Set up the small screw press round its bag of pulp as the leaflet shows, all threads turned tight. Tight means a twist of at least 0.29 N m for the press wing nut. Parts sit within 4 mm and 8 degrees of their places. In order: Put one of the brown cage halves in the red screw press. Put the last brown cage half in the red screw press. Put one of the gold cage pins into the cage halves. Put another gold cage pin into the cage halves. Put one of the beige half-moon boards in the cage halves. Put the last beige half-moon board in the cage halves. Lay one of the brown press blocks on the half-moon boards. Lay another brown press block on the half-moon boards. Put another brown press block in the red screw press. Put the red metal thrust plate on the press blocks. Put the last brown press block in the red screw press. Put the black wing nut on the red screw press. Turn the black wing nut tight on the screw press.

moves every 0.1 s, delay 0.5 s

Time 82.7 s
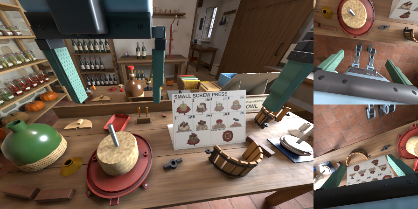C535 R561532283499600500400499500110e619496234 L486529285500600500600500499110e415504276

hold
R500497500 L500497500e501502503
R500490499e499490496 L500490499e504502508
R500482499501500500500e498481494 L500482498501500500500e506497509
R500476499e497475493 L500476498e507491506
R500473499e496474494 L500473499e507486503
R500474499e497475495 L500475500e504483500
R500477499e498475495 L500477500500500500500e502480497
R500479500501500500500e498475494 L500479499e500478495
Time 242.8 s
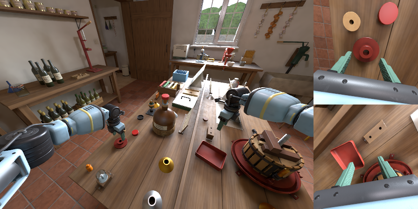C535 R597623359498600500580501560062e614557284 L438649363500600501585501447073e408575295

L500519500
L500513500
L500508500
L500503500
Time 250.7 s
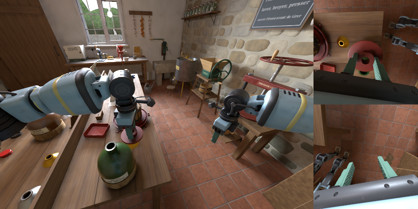C535 R574613332499600500580501560062e626551273 L476593323500600501500501400041e404547295

B516463481
B516463481
B516463482
B515465482
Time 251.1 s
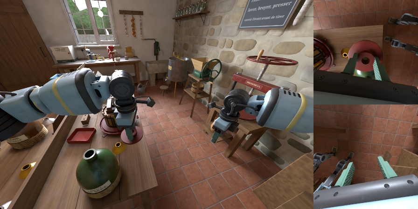C535 R574613332498600500580501560062e625551273 L475593323500600501500501400041e404547294

B514468483
B513471485
B512474487
B510477489
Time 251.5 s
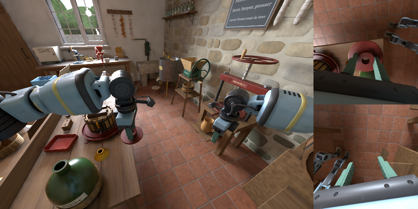C535 R574613332498600500580501560062e625551273 L475593323500600501500501400041e404547294

B508481491
B506486493
B504491495
hold
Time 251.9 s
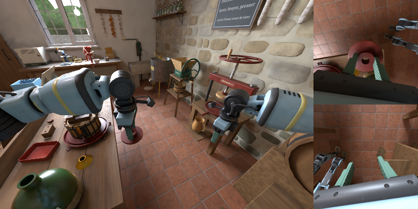C535 R574613332498600500580501560062e625551273 L475593323500600501500501400041e403547294

B502499501
B504498505
B508495509
B513492513
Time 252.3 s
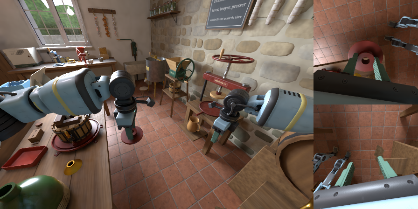C535 R574613332498600500580501560062e625551273 L475593323500600501500501400041e403547294

B517490516
B521488520
B524486524
B528484528
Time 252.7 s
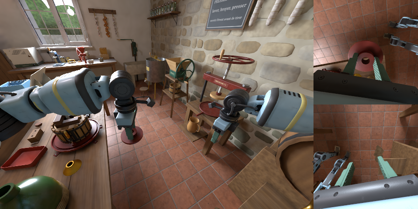C535 R574612332499600500580501560062e626551274 L475593323500600501500501400041e404548295

B531482531
B535481535
B538479538
B541477541
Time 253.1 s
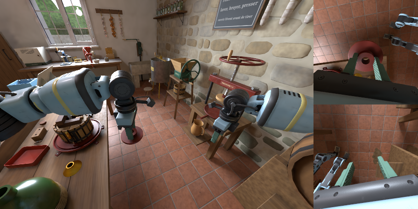C535 R574613332499600500580501560062e626551274 L475593323500600501500501400041e404547295

B544476544
B548474547
B550473550
B553472552
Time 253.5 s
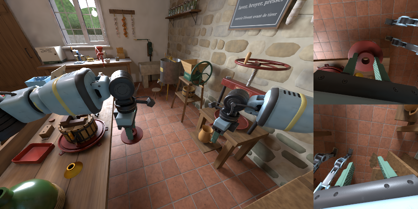C535 R574613332499600500580501560062e625551274 L475593323500600501500501400041e404547295

B555471554
B557469557
B559468559
B561468560
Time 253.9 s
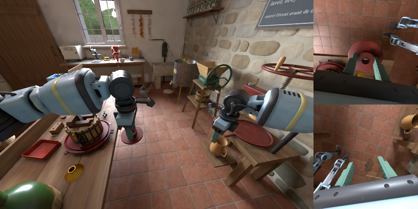C535 R574613332498600500580501560062e625551274 L475593323500600501500501400041e403547295

B563467561
B564466563
B565466564
B566466565
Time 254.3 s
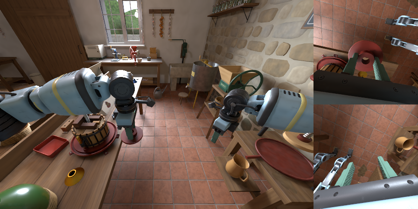C535 R574613332498600500580501560062e625551274 L475593323500600501500501400041e403547295

B567466565
B567465566
B567465566
B566465566
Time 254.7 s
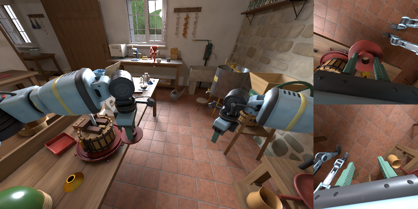C535 R574613332498600500580501560062e625551274 L475593323500600501500501400041e403547295

B566466565
B565466564
B565466563
B563467562
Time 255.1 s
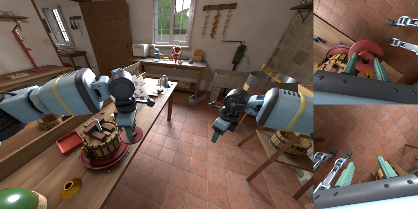C535 R574613332498600500580501560062e625551273 L475593323500600501500501400041e403547294

B562467561
B560468560
B559469558
B557470556
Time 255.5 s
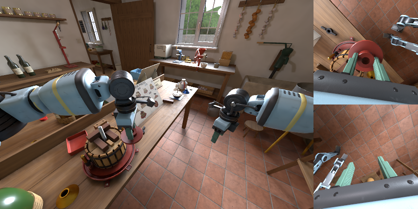C535 R574613332498600500580501560062e625551273 L475593323500600501500501400041e403547294

B554471554
B551472551
B549474548
B546475546
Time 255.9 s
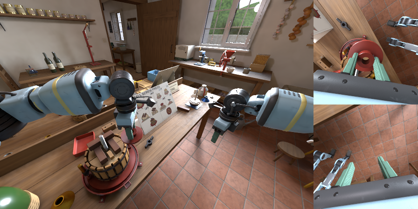C535 R574613332498600500580501560062e625551273 L475593323500600501500501400041e403547294

B543476543
B540478540
B537480536
B533481533
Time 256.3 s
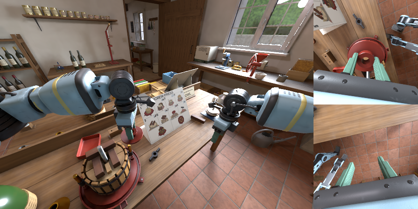C535 R574613332498600500580501560062e625551273 L475593323500600501500501400041e403547294

B530483530
B526485527
B522487523
B518489519
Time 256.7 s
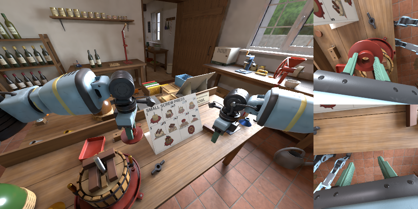C535 R574613332498600500580501560062e625551273 L475593323500600501500501400041e403547294

B515492515
B511494511
B507496507
hold
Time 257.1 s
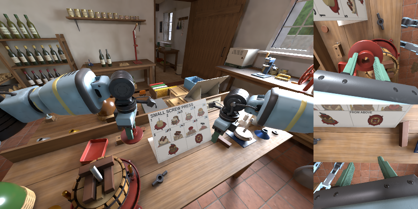C535 R574613332498600500580501560062e625551273 L475593323500600501500501400041e403547294

hold
hold
hold
hold
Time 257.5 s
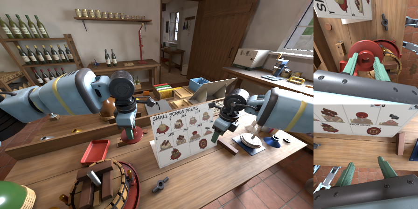C535 R574613332498600500580501560062e625551273 L475593323500600501500501400041e404547294

R506502503500500500497
R514503505
R526505510500501500500
R536506514500502500500
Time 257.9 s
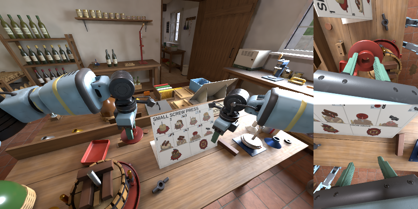C535 R574613332499600500580501560062e625551274 L475593323500600501500501400041e404547295

R542508517500502500500
R545510518500502500500
R545512518
R542514517501502499500
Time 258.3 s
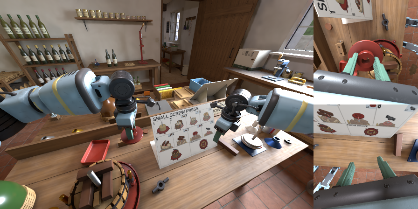C535 R580614334498600500580501559059e627552272 L475593323500600501500501400041e404547295

R537522515501502499500
R533530513
R527537511500502499500e492513508
R522540509e490515510
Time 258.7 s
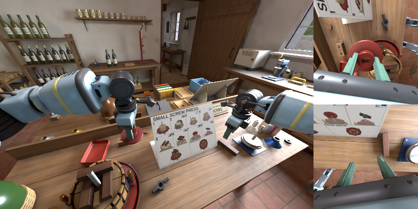C535 R599618342498600500582502557059e628555270 L475593323500600501500501400041e404547294

R515540506e490517508
R509536503
R504526502501501500500
R501516501
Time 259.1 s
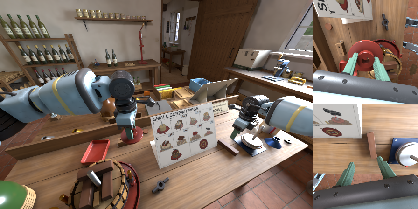C535 R613631348498600500584502555059e626560273 L475593323500600501500501400041e404547294

R500507500
hold
hold
hold
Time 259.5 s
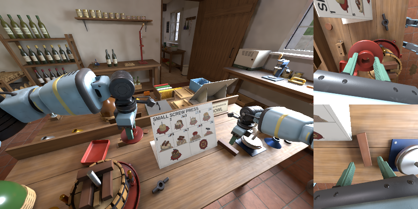C535 R618646350498600500584501553059e622567276 L475593323500600501500501400041e404548294

R502503497500500500497
R504507493
R506513488
R508517486
R507520487
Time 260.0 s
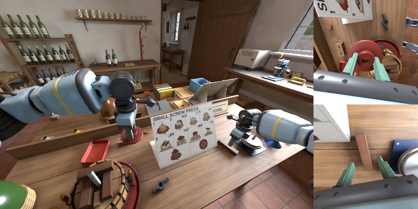C535 R618648350498600501585501553059e622568276 L475593323500600501500501400041e404548295

R505519491500501500500
R502514496
R500508499
R499504500
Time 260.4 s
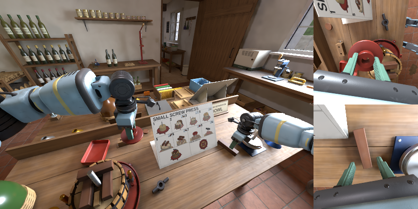C535 R620653346499600500585501553056e624570274 L475593323500600501500501400041e404548295

hold
hold
R501500500500500500460
R501500500500500500460
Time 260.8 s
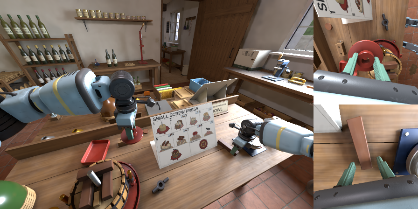C535 R622660343498600500585501552056e624572273 L475593323500600501500501400041e404548294

R500500500500500500460
R500500500500500500465
hold
hold
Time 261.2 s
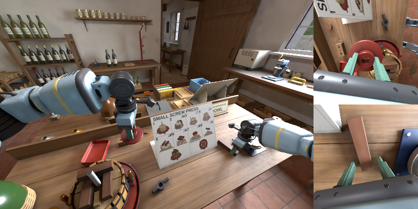C535 R622660343499600500585501552049e624573273 L475593323500600501500501400041e404548295

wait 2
R500494499 L496498505
R499486499 L490498510
R498474499500499500500 L483498518
R495465498500497500500 L479499523
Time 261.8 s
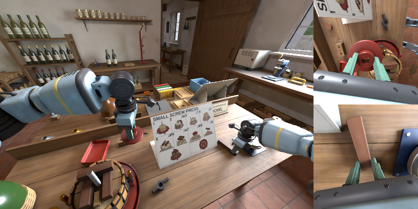C535 R622660343498600500585501552029e624573273 L475593323500600501500501400041e404548295

R490456496500494500500 L482499520
R485452494500492500500 L487498513
R481451492500491500500 L494497506
R476454489499490501500e508479491 L498498501500499500500
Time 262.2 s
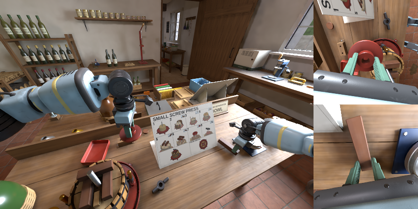C535 R621654343499600500585501553029e626570271 L471593327500600501500501400041e402548294

R468462486499489501500e506482492
R460471484500489500500e503487496
R455477482500489500500
R451482479499489500500
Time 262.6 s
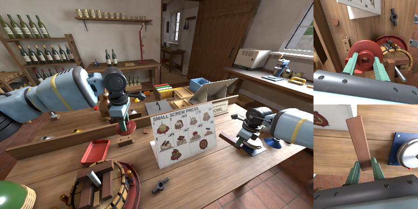C535 R616634341499600501578500562029e631561266 L466593334500600501500501400041e400549293

R450483479499489501500
R450483480500489501500
R450484479500490501500
R450484479500489500500e488490515
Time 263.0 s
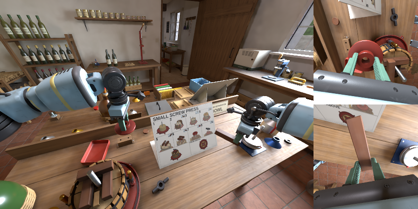C535 R599620334500600501567500574029e633555264 L465593334500600501500501400041e400549293

R450483479500489500500e484487518
R450483479499489500500
R450483479499490501500
R450484479500490501500
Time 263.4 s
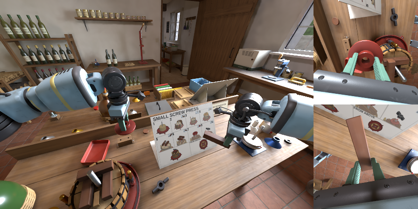C535 R578613325499600501554500584029e630552267 L465593334500600501500501400041e400549293

R450483479500489501500
R450483479500489500500e468486524
R450483479500489500500e464483523
R450483479500489500500
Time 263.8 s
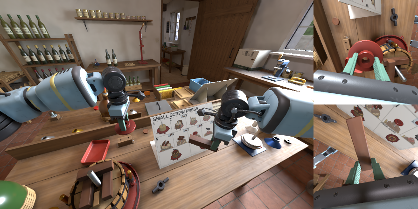C535 R556606315500600500539500592029e623548276 L466593334500600501500501400041e400549293

R450483479500489501500
R451484479499490501500
R453484480500490500500
R456485482500490500500e457486511
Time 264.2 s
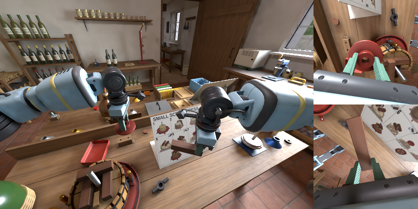C535 R534598306500600500523500597029e609542286 L465593333500600501500501400041e400549293

R466489486500492501500
R478492491500496501500
R491496495500498501500
R498499499
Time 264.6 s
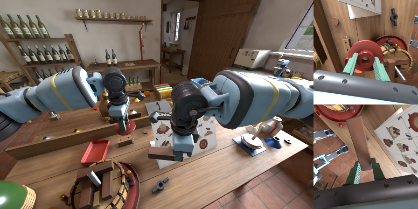C535 R513591297500600500508500600029e590537294 L465593334500600501500501400041e400549293

R500500500
hold
B499501501
B498503509
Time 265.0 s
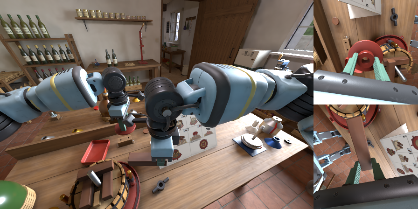C535 R502588292499600500499500600029e580533296 L466593334500600501500501400041e400549293

B495507524
B492512541
B489517555
B486520564
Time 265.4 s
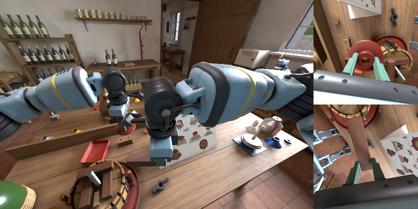C535 R502588292499600500499500600029e580533296 L465593334500600501500501400041e400549293

B485520566
B487519563
B489517555
B491513543
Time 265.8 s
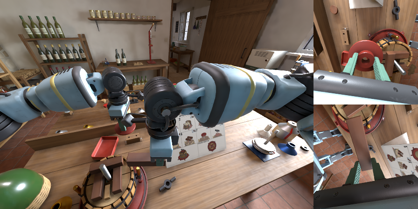C535 R502588292499600500499500600029e580533296 L465593333500600501501501400041e400549293

B494508528
hold
hold
hold
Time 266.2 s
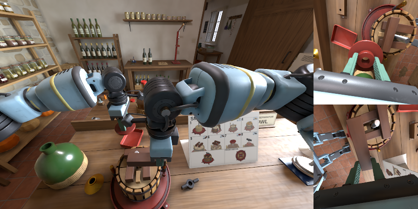C535 R502588293499600500499500600029e580533297 L466593334500600501500501400041e400549293

hold
hold
hold
hold
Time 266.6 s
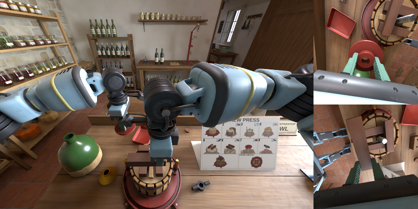C535 R502588293499600500499500600029e580533297 L466593334500600501500501400041e400549293

hold
R501507500
R501516501
R502528503
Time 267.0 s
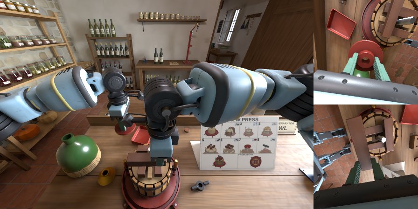C535 R502588293499600500499500600029e580534296 L466593334500600501500501400041e400549293

R503536506500501500500
R502536511
R501530515
R501520514
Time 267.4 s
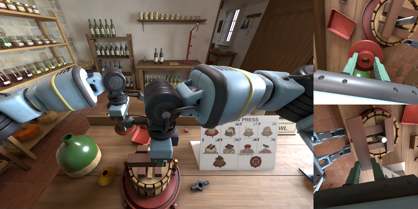C535 R502591293499600500499500600029e580535297 L465593334500600501500501400041e400549293

R501512510
R500505505
hold
hold
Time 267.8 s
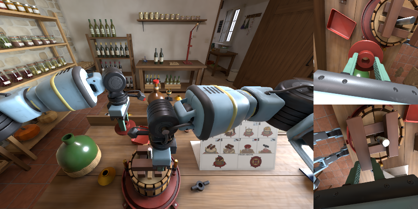C535 R503606297499600500500500600029e581544298 L465593334500600501500501400041e400549293

hold
hold
R500502500
R499504501
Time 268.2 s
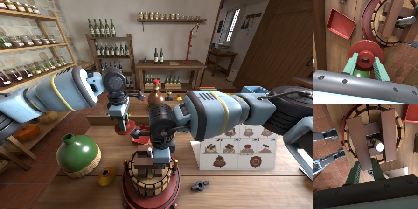C535 R503609300499600500500500600029e581546299 L465593334500600501500501400041e400549293

R499508502
R500511502
R500510500
R500507500500500500510
R500503500500500500509
hold
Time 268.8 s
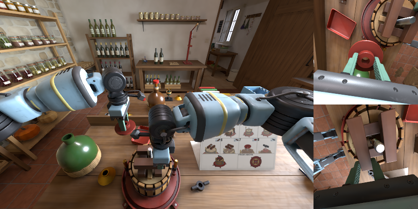C535 R503611301499600500500500600029e580547299 L465593334500600501500501400041e400549293

hold
hold
hold
R500494500
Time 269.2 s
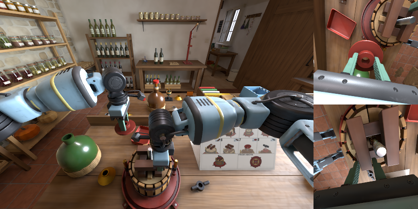C535 R503614301499600500501500600038e580549299 L465593334500600501500501400041e400549293

R500487499
R504479499500499500500e504485497
R510475499500497500530
R522478499500494500500
R534487498500490500500
R544496497500487500500
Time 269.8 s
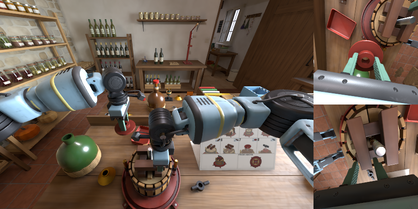C535 R503612301499600500500500600038e580548299 L465593334500600501500501400041e400549293

R548504497500486499500
R545515497499486499500
R540525498499485500500
R535534498500485500500
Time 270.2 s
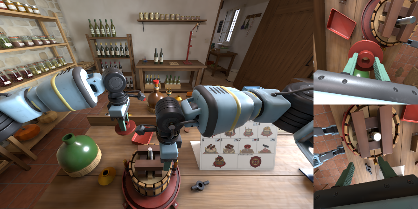C535 R512603301499600500491500600068e590543296 L466593334500600501500501400041e400549293

R531540498500485500500e525519484
R529543498500485500500e521519485
R529543498500486500500e520520484
R528544498500487500500e518520484
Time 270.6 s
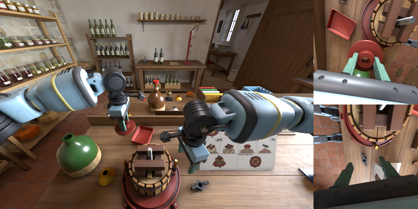C535 R531609300499600500470500595068e608548288 L465593334500600501500501400041e400549293

R525543499500488500500
R519541499500490500500
R512537499500494500500
R506527500501497499500
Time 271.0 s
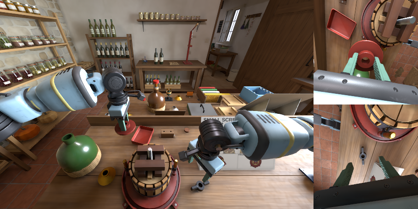C535 R545627299499600500450500586068e619557280 L465593333500600501500501400041e400549293

R502517500
R500508500
hold
hold
